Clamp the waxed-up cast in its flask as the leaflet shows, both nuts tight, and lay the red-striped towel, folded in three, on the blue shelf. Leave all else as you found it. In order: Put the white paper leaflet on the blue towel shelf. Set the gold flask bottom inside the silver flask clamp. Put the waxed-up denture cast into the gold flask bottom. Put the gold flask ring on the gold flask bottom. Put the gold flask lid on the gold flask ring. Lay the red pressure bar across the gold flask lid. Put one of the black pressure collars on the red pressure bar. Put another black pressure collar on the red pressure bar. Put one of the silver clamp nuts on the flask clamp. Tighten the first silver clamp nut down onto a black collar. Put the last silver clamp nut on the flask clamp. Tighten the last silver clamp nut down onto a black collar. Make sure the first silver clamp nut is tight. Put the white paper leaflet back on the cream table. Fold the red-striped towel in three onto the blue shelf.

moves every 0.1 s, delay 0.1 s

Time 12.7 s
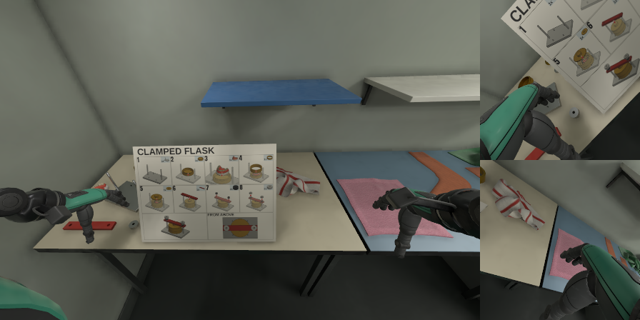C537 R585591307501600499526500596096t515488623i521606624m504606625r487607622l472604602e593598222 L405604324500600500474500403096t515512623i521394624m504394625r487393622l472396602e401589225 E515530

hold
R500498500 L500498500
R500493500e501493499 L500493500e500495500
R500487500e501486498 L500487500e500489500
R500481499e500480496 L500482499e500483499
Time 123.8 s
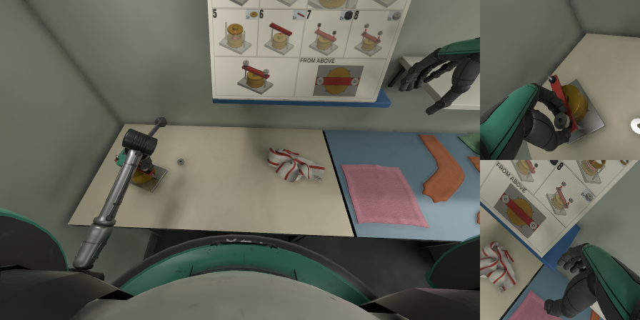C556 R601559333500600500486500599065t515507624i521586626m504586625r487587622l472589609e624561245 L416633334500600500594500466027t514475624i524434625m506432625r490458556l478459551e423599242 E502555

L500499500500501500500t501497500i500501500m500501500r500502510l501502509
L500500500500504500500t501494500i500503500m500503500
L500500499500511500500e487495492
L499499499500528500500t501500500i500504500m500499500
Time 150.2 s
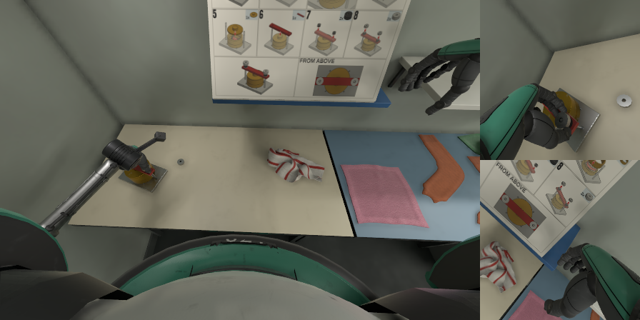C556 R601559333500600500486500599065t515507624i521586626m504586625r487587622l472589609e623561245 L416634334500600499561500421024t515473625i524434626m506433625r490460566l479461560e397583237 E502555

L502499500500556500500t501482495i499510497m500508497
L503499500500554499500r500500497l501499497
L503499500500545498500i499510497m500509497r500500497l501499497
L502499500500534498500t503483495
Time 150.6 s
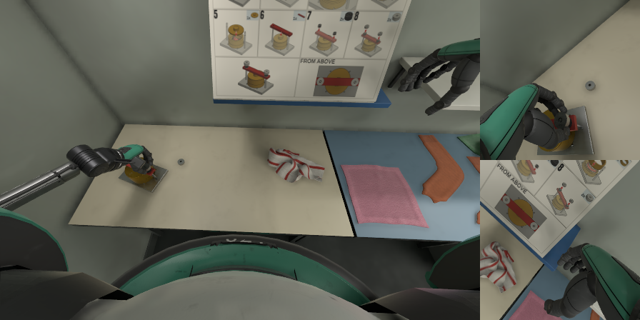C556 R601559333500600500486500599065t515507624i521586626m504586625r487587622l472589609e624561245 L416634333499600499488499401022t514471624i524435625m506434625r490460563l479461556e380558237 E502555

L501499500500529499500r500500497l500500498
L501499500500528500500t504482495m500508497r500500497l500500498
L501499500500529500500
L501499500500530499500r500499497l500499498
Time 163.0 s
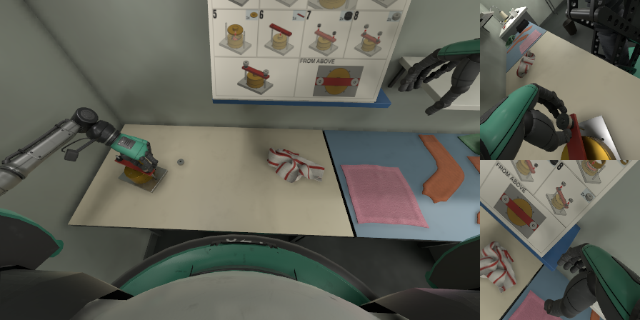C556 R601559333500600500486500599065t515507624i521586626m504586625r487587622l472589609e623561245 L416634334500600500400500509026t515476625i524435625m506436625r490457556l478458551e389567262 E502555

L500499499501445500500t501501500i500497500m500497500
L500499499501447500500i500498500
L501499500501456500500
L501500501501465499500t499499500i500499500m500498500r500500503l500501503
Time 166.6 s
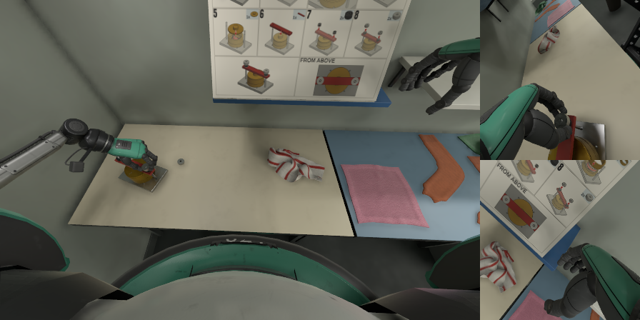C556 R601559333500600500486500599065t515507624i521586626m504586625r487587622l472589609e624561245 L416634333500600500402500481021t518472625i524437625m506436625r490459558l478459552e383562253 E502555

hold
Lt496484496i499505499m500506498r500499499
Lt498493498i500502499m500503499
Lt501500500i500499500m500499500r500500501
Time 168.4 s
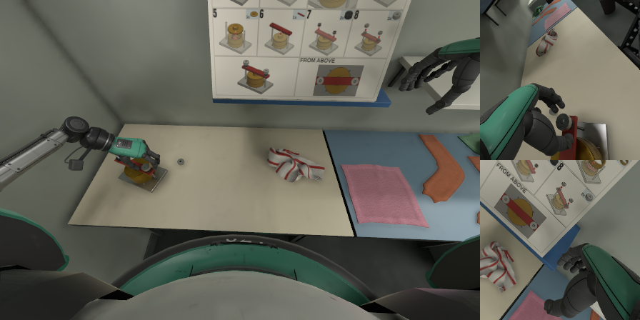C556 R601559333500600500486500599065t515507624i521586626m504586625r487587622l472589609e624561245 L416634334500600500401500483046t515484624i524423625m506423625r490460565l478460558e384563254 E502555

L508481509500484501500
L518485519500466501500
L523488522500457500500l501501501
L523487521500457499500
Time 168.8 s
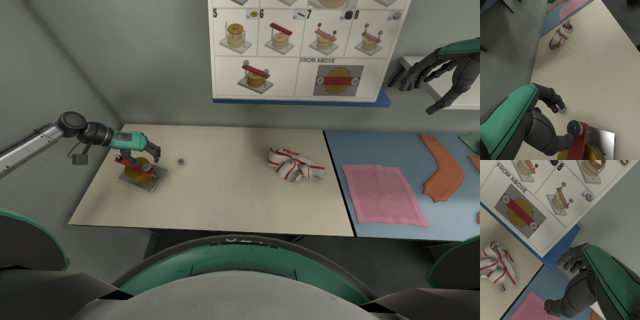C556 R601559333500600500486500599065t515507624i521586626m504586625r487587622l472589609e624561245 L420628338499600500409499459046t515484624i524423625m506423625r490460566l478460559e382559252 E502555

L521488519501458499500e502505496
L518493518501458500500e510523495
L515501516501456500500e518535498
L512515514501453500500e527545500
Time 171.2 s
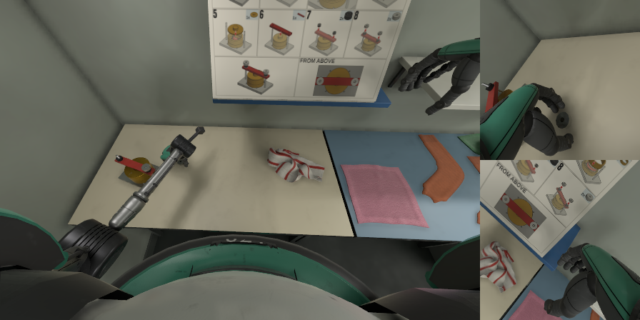C556 R601559333500600500486500599065t515507624i521586626m504586625r487587622l472589609e624561245 L437658355500600500585500447046t515484624i524423625m506423625r490460566l479461560e428596262 E502555

Lt500495500i500504500m500504500
Lt500490500i500510500m500510500
Lt500488500i500511500m500511500
Lt500490500i500511500m500511500
Lt500492500i500504500m500504500
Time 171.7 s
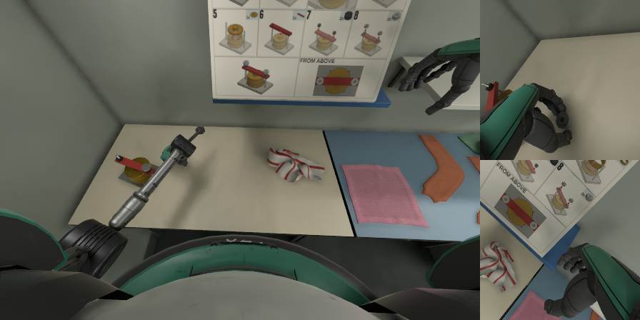C556 R601559333500600500486500599065t515507624i521586626m504586625r487587622l472589609e624561245 L437658355500600500585500447030t515476624i524431625m506431625r490460566l479461560e428596262 E502555

Lt500502500i500499500m501500500
Lt501496499i499501500m500501499r500499499l500500499
Lt501491497i499505499m500505498r500500497l500500497
Lt501487496i499507498m500506497l501500497
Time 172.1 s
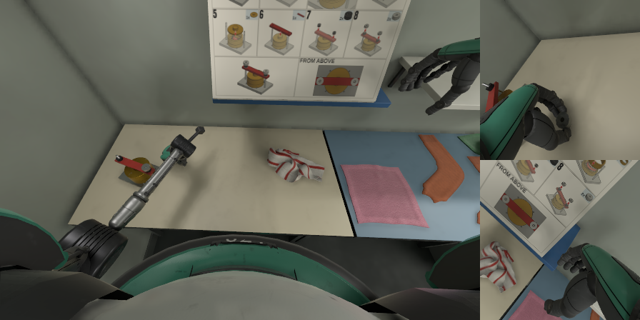C556 R601559333500600500486500599065t515507624i521586626m504586625r487587622l472589609e624561245 L437658355500600500585500447026t515474624i524433625m506434625r490460566l479461560e428596262 E502555

Lm500506498r500500497
Lt501487497i499507498m500507498r500500497l501499497
hold
Lr500500497
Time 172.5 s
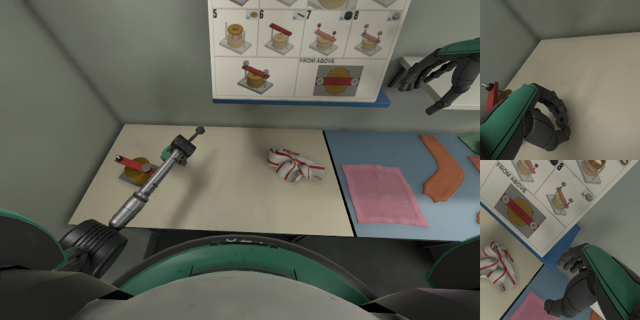C556 R601559333500600500486500599065t515507624i521586626m504586625r487587622l472589609e624561245 L437658355500600500585500447022t515472624i524435625m506435625r490460562l479461556e428596262 E502555

Lr500500497l500500498
hold
L500495500r500499498l500500498
L500486500
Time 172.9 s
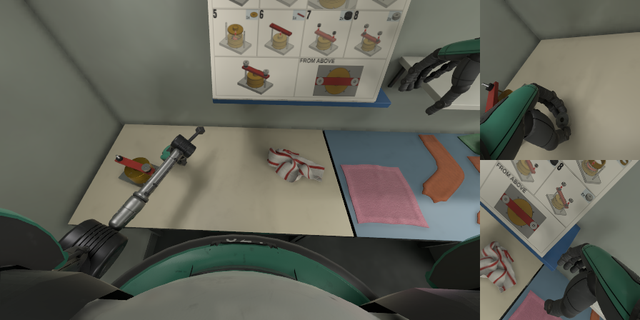C556 R601559333500600500486500599065t515507624i521586626m504586625r487587622l472589609e624561245 L437658355500600500585500447022t515472624i524435625m506435625r490460559l479460554e428596262 E502555

L495476499500498500500
L487466498500495500500r499499499l500499499
L479459497500492500500
L473456496500490500500
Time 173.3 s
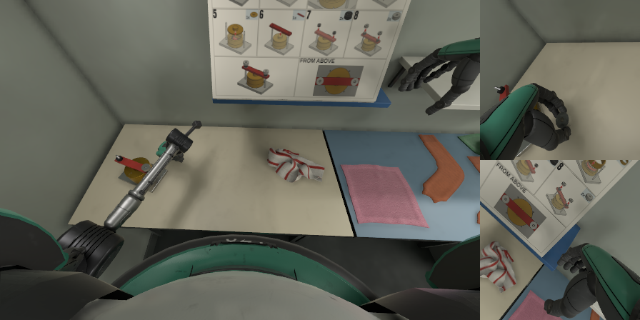C556 R601559333500600500486500599065t515507624i521586626m504586625r487587622l472589609e623561245 L434649355500600500586500450022t515472624i524435625m506435625r490459558l479460552e426596261 E502555

L468458494500488500500r500499499l500499499e485493502
L465460494499488500500
L460467493499488501500
L454479492500488500500
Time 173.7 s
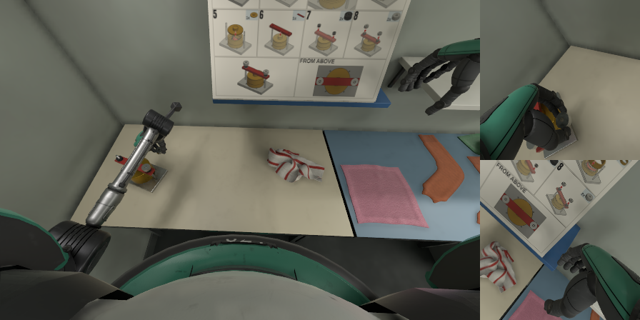C556 R601559333500600500486500599065t515507624i521586626m504586625r487587622l472589609e624561245 L422631353500600500593500464022t515472624i524435625m506435625r490458556l478459551e420594262 E502555

L450489491500487500500
L447495491500487500500
L448498491500488501500
L450499491500489501500e484492497
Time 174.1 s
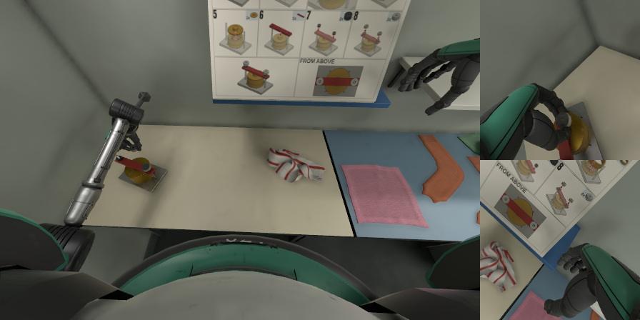C556 R601559333500600500486500599065t515507624i521586626m504586625r487587622l472589609e624561245 L401625349500600500598500482022t515472624i524435625m506435625r490458556l478458551e414591260 E502555

L458501493500491500500
L471503495500494500500
L485504497500496501500
L495503499
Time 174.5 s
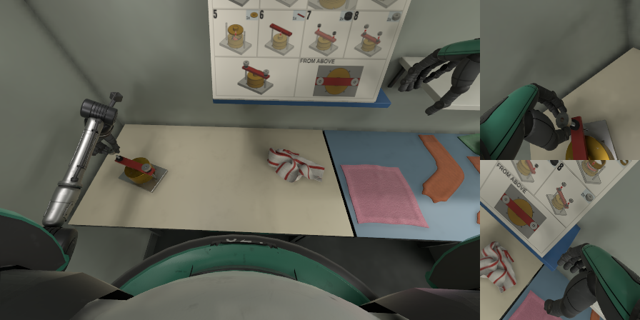C556 R601559333500600500486500599065t515507624i521586626m504586625r487587622l472589609e624561245 L384626346501600500600499495022t515472624i524435625m506435625r490458556l478458551e409589259 E502555

hold
hold
hold
L504501501
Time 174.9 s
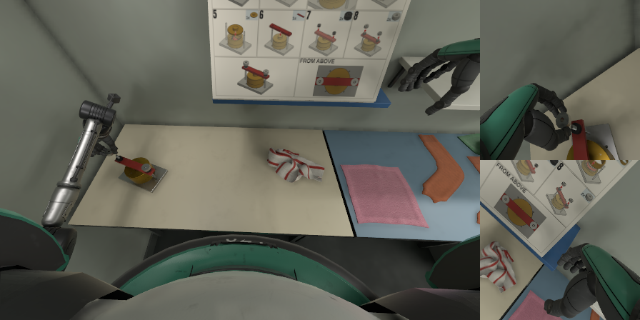C556 R601559333500600500486500599065t515507624i521586626m504586625r487587622l472589609e623561245 L382627346499600500600501497022t515472624i524435625m506435625r490458556l478458551e409589259 E502555

L508505501
L507511501
L503515500
L501514500
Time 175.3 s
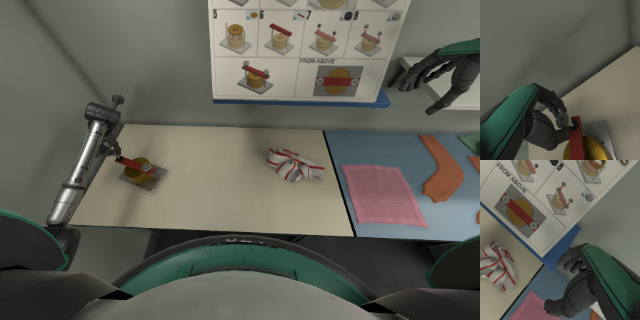C556 R601559333500600500486500599065t515507624i521586626m504586625r487587622l472589609e624561245 L385629346499600500600501496022t515472624i524435625m506435625r490458556l478458551e411589259 E502555

L501510500
hold
hold
L500502500
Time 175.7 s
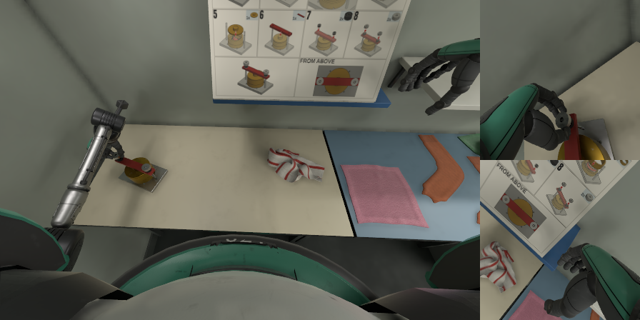C556 R601559333500600500486500599065t515507624i521586626m504586625r487587622l472589609e624561245 L385633346499600500600501497022t515472624i524435625m506435625r490458556l478458551e412590259 E502555

hold
L501502500499502499500t501486496m499508497r500499499
L501501500499510499500t501485496m499509497
L501501501500520500500
L501501500500533500500t500485496
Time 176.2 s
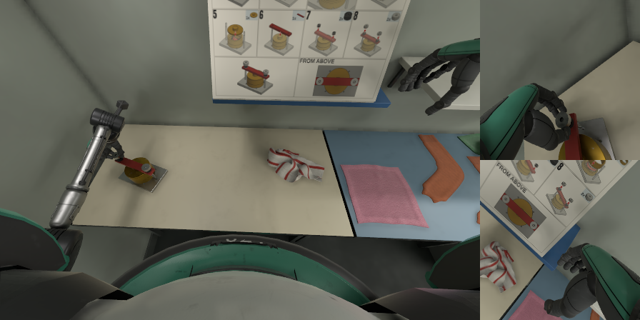C556 R601559333500600500486500599065t515507624i521586626m504586625r487587622l472589609e623561245 L385633346500600500600500491022t515471624i524435625m506435625r490457556l478458551e411590258 E502555

L501500500500544500500e469486465
L501500500500549500500
L501501500500549499500
L501500501500549499500
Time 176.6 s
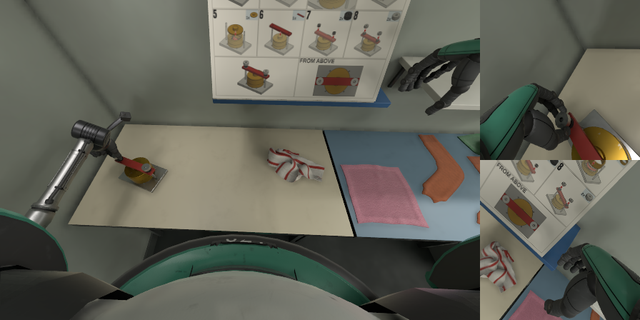C556 R601559333500600500486500599065t515507624i521586626m504586625r487587622l472589609e624561245 L385633346499600499579500438022t515471624i524435625m505435625r490457556l478458551e400585245 E502555

L502500501500549499500
L502501500500547500500
L502501500501545499500
L502500501501543499500
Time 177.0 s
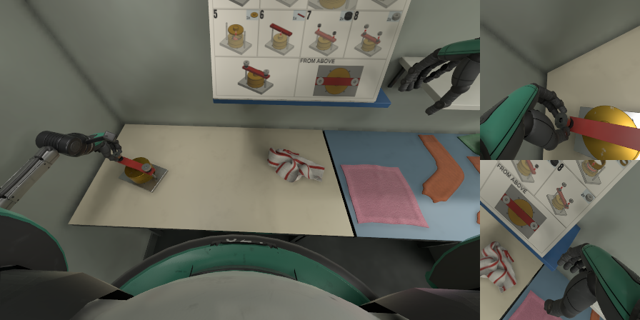C556 R601559333500600500486500599065t515507624i521586626m504586625r487587622l472589609e624561245 L385633346499600499520499402021t514471624i524435625m505435625r490457556l478458551e387571239 E502555

L501500501500541499500
L501500501500542499500
L501500501500545499500
L502500501501539499500
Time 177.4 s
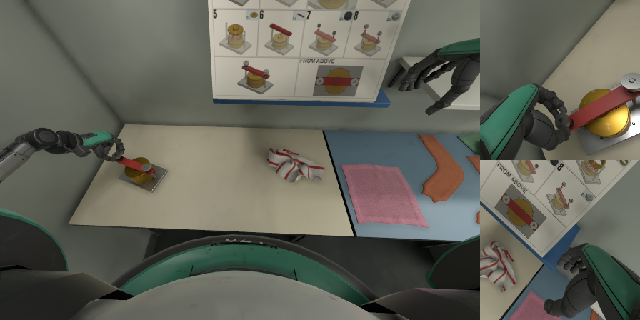C556 R601559333500600500486500599065t515507624i521586626m504586625r487587622l472589609e624561245 L384633346499600499460499408021t514472624i523436625m505436625r490457556l478458551e384565245 E502555

L503500501501522499500
hold
hold
hold
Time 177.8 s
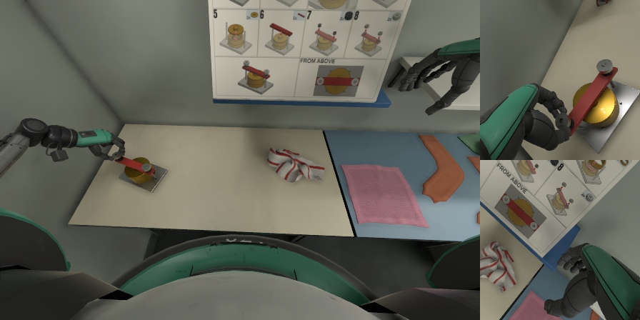C556 R601559333500600500486500599065t515507624i521586626m504586625r487587622l472589609e624561245 L385633346500600501431500428021t515473624i523436625m505436625r490457556l478458551e387568252 E502555

L502500501499497500500t500491498i500502500m500504499
L502501501499490500500t500499500i500501500m500501500
L502501500499476500500t500501500i500499500m500499500
L501501500499463500500t501501500i500498500m500498500
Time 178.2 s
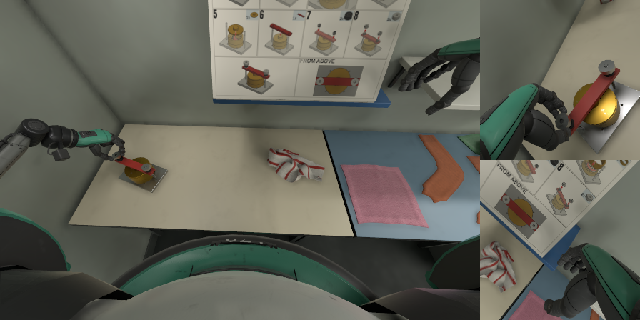C556 R601559333500600500486500599065t515507624i521586626m504586625r487587622l472589609e624561245 L385633346500600500435500424023t514474624i524437625m505436625r490457556l478458551e386567251 E502555

L502501500500457500500t501501500i500497500m500498500e496499473
L502499500501457500500t501502500i500497500m500498500e507514476
L501499500501456500500
L499499500500453500500i500499500e520529490
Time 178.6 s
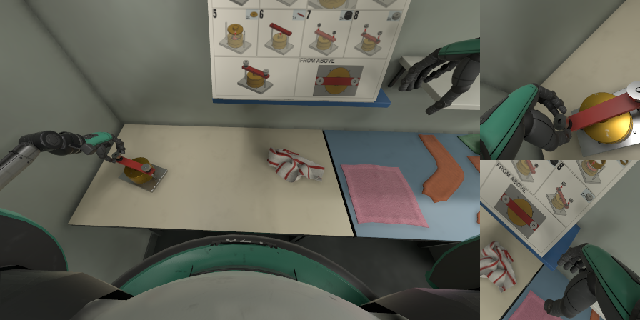C556 R601559333500600500486500599065t515507624i521586626m504586625r487587622l472589609e624561245 L385634346500600499487499401028t515476625i524434625m505433625r490457556l478458551e385568241 E502555

L499500500500449501500m500499500r500501502l500501501
L499499501500446501500t500499500
L499499500500445501500m500500499
L499499500500445501500i500499500r500500502l500500501
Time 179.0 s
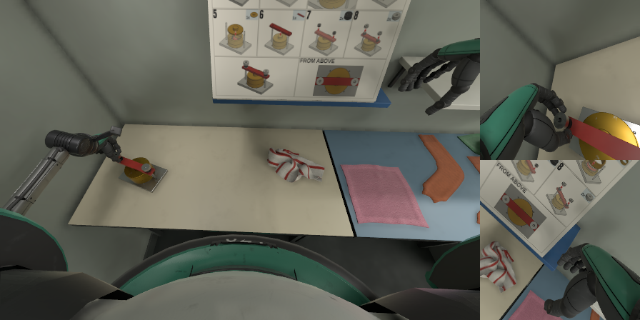C556 R601559333500600500486500599065t515507624i521586626m504586625r487587622l472589609e624561245 L385634346501600500555499417030t515477625i524433625m505431626r490458557l478459551e395581240 E502555

L499500500499445501500m501499500r500501504l501501503
L500500500499445500500i500499500r500501504
L501500500499445500500r500501504e533505550
L502500500499446500500i500499500r500501504l500501504
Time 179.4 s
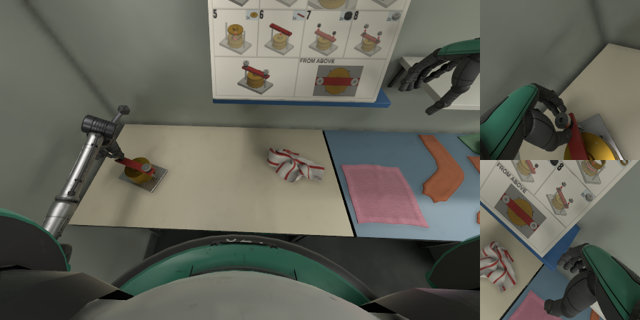C556 R601559333500600500486500599065t515507624i521586626m504586625r487587622l472589609e624561245 L384633346501600501598499481030t515476625i524432625m506431625r490459561l479460554e411591255 E502555

L501499500498449500500r500500504
L502499500498467500500r500500502l500500504
Lr500500502
hold
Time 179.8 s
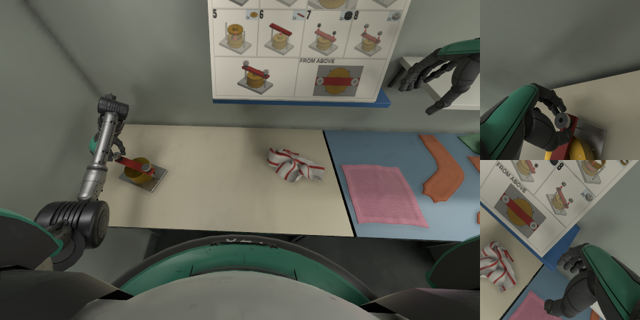C556 R601559333500600500486500599065t515507624i521586626m504586625r487587622l472589609e624561245 L384633346500600501590499543030t515476625i524431625m506431625r490460565l478461558e421588273 E502555

hold
L501500499500504500500t500497500i500502500m500503500
L501500500500511500500t500494500i500504500m500505500
L499500500500527500500m500505500
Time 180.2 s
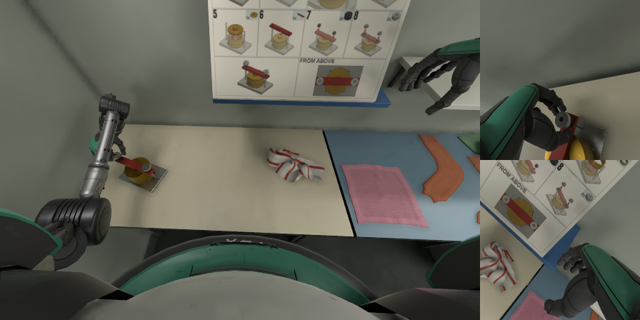C556 R601559333500600500486500599065t515507624i521586626m504586625r487587622l472589609e624561245 L385633346500600500589500545029t515475625i524431625m506431625r490460566l478461559e421589273 E502555

L499499500500543500500t500495500i500499500m500501500
L500499499500552500500t500496499i500501500m500501499e468502451
L500499500500554500500t501490497i499504499m500504498r500500498l501500499
L500499500500554500500t501484495i499508498m500508497r500500497l501500497
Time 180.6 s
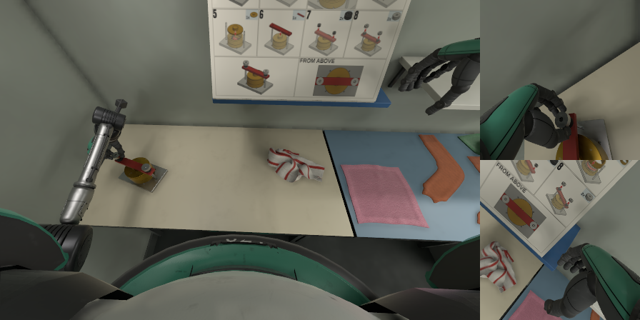C556 R601559333500600500486500599065t515507624i521586626m504586625r487587622l472589609e623561245 L385633346500600500600500492024t516472625i524432625m506433626r490460566l478461559e413591258 E502555

L500499501501554500500t501484495i499509498m500509497
L501499501501554500500t501484495m500509497r500500497e463473467
L501499501500554500500t501484495r500500497l500500498
L502499501500552499500l500500498
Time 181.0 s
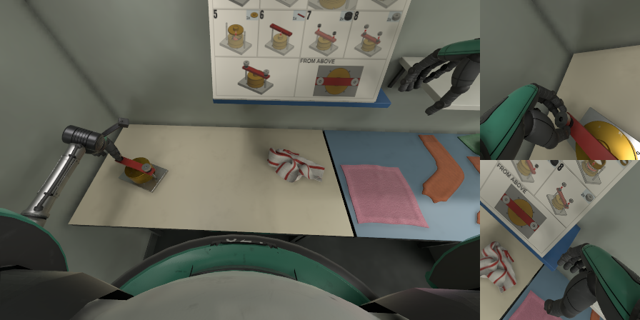C556 R601559333500600500486500599065t515507624i521586626m504586625r487587622l472589609e624561245 L385634346499600499564500424022t515470624i524433625m506434625r490460563l479461556e398584242 E502555

L503499501500550499500r500500497l500499498
L502499501500547499500
L502499501500545499500r500500497l500499498
L502499501500544499500
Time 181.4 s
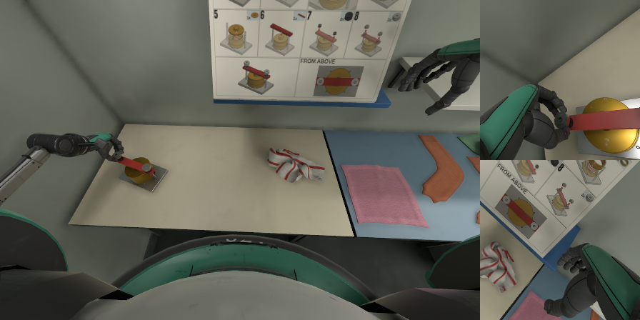C556 R601559333500600500486500599065t515507624i521586626m504586625r487587622l472589609e624561245 L385634346499600499497499400021t514471624i524434625m506434625r491460560l479460554e386568240 E502555

L502499501500545499500
L502499501501544498500i499506498r499499499l500499498
L503498500501529498500
L503498500
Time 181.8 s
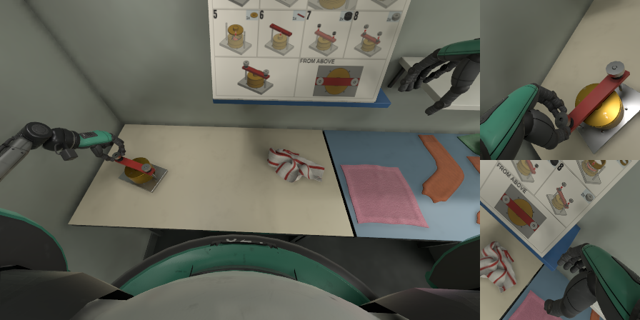C556 R601559333500600500486500599065t515507624i521586626m504586625r487587622l472589609e624561245 L384634346499600500438499421021t515471624i524435625m506435625r490460558l479459552e386568250 E502555

Lt502482495m500506498r500499499
hold
Lt501486496i499504499m500505498
L503499500500497500500t500495499i500502500m500502499
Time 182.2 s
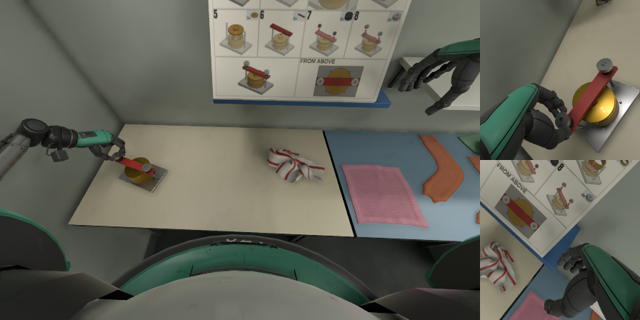C556 R601559333500600500486500599065t515507624i521586626m504586625r487587622l472589609e624561245 L384634346500600500431500428022t515471624i524435625m506435625r490459557l478458551e387568253 E502555

L503499500500490500500t500501500i500499500m500500499r500501501
L503499500499475500500t500501500i500499500m500499500
L502500500499461500500t501501500i500498500m500498500
L503500499500455499500t501501500i500497500m500497500e500505472
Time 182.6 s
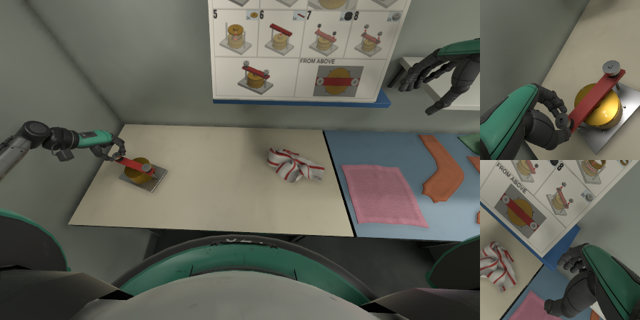C556 R601559333500600500486500599065t515507624i521586626m504586625r487587622l472589609e624561245 L384634346499600500444499417025t514474625i524434625m506435625r490460557l478458551e386567248 E502555

L503500500501455499500i500499500e511521476
L501500500500453500500
L499500500500449501500t500501499i499500500m500499500r500500502l500501501e524532492
L499499500501446501500i500499500m500499500
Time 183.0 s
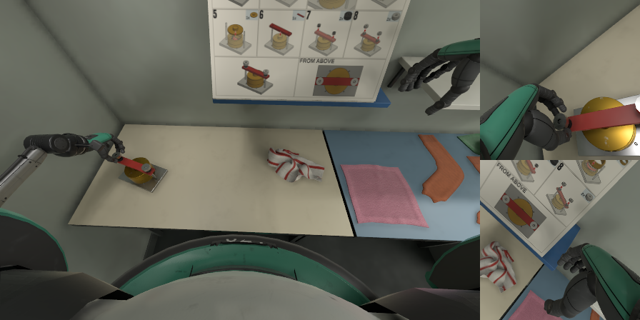C556 R601559333500600500486500599065t515507624i521586626m504586625r487587622l472589609e624561245 L385634346500600499505499400028t515475625i524432625m506432625r490460557l478458551e388572239 E502555

L499499500501444501500t500501500l500501501
L499499500500444501500r500500502l500500502
L499499500500444501500l501502503
L499499500500444501500r500500502
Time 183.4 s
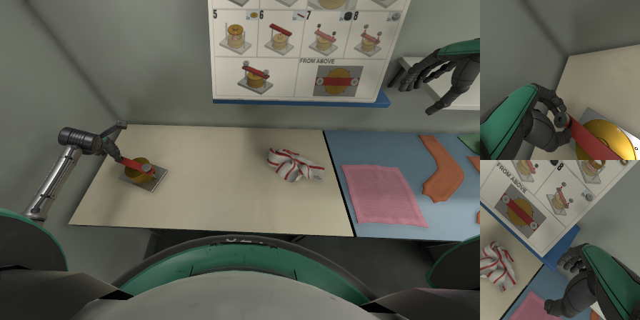C556 R601559333500600500486500599065t515507624i521586626m504586625r487587622l472589609e624561245 L385634346501600500574499433030t515476624i524431625m506431625r490460559l478460552e402587244 E502555

L500499500500444501500r500500502l501502503e534509547
L501500500500444500500r500500502l500500502
L500499500499445500500r500500502l500500502
L501499499499453501500r500500502l500500502
